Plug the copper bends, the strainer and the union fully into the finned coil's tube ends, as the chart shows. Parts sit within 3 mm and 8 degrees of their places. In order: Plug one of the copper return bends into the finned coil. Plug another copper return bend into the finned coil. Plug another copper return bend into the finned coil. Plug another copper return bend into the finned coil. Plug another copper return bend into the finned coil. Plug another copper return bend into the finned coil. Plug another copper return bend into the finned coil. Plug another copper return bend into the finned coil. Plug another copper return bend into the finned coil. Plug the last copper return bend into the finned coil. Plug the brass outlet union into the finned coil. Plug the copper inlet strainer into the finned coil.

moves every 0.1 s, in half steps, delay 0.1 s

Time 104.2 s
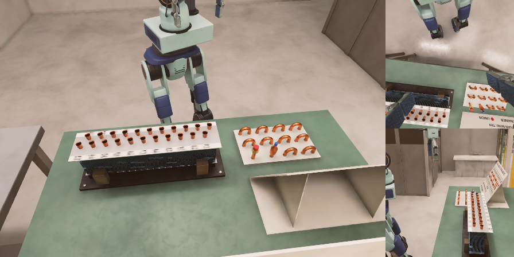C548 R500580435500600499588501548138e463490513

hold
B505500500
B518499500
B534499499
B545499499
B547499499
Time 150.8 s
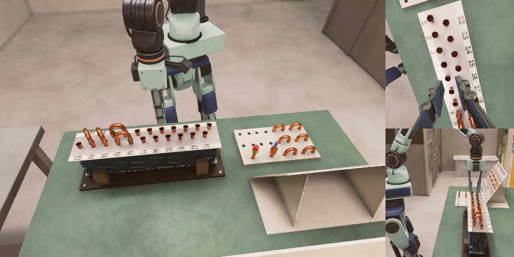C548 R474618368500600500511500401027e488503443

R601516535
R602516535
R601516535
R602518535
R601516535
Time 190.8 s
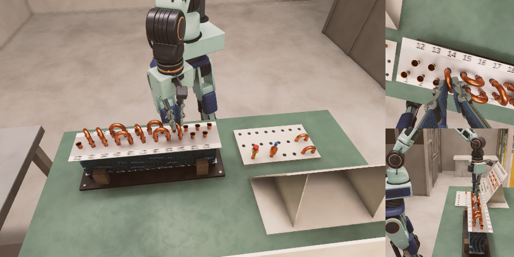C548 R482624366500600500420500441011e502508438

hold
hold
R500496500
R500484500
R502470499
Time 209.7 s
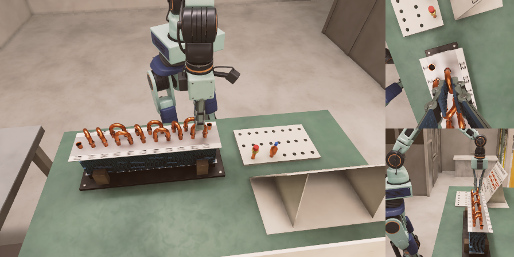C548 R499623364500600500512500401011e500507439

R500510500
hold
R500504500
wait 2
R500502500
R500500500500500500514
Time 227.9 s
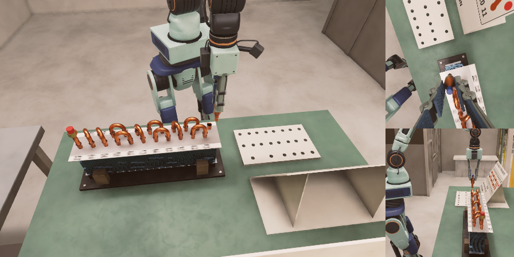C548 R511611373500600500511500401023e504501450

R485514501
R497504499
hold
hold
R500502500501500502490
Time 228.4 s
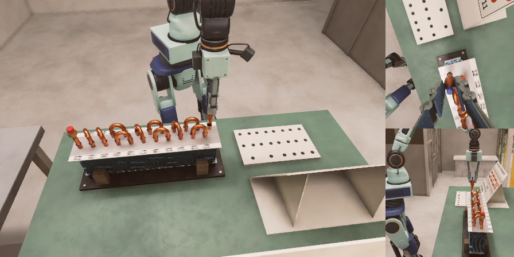C548 R508614373500600500511500401023e503501450

R498504501500500500490
R498508501500500500490
R498510501
R500512500
R500512500
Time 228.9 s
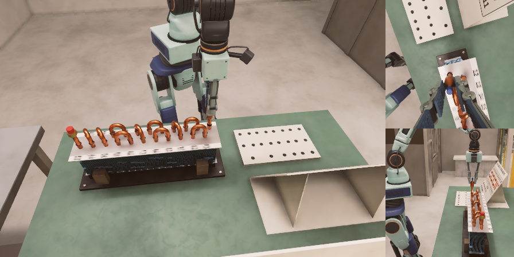C548 R508615373500600500511500401022e503501449

R500510500
R500510500
R500510500
R500510500
R500510500
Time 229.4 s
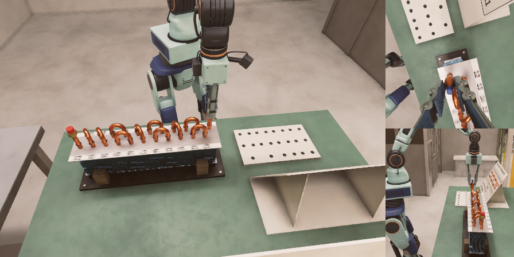C548 R508618373500600500511500401022e504502448

R500508500
R500504500
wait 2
R500502500
R500500500500500500515
R500500500500500500510
hold
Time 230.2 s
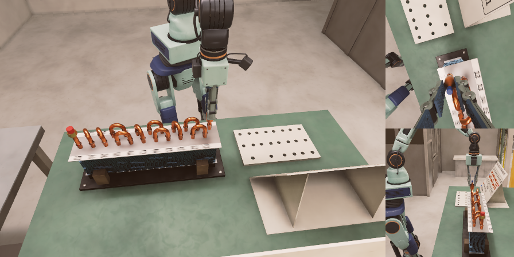C548 R508619373500600500511500401023e504503447

hold
R500496500
R500484500
R500468500
R500444500
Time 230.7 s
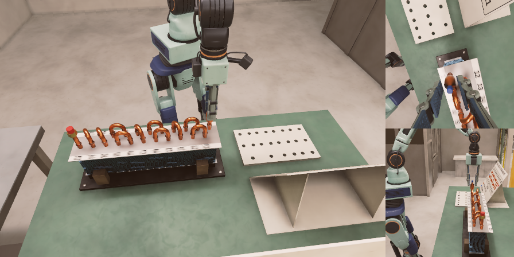C548 R508618373500600500511500401033e504502448

R501426502
R499434513
R496452529
R493468556
R491478580
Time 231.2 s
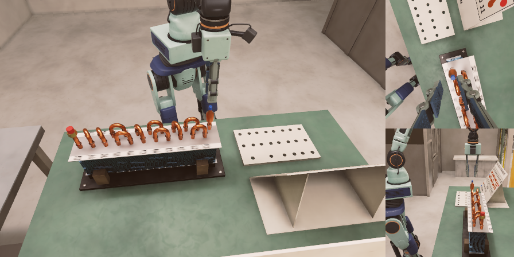C548 R507601377500600500511500401033e499496460

R491482591
R490484589
R493488567
R494494543
R499498520
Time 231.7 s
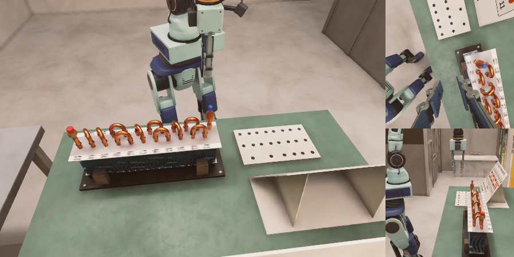C548 R505597398500600499511499401033e491491477

R500500506
hold
hold
hold
hold
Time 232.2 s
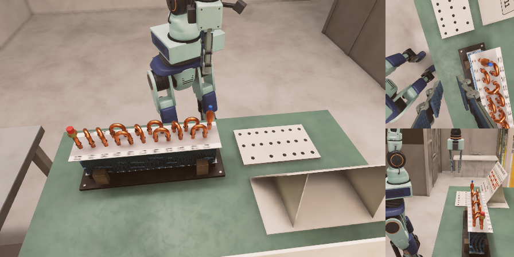C548 R505597400500600500511500401033e490490479

hold
hold
hold
hold
hold
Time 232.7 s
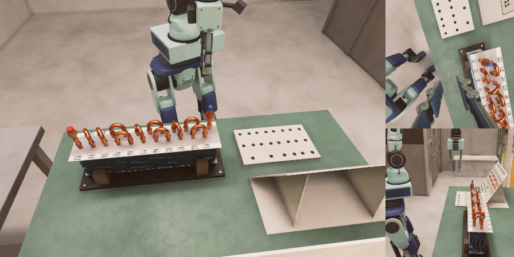C548 R505597400500600500511500401033e490490479

hold
hold
hold
hold
hold
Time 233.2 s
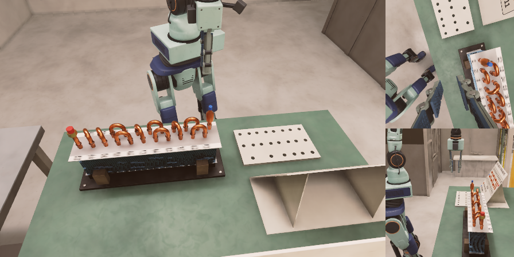C548 R505597400500600500511500401033e490490479

done
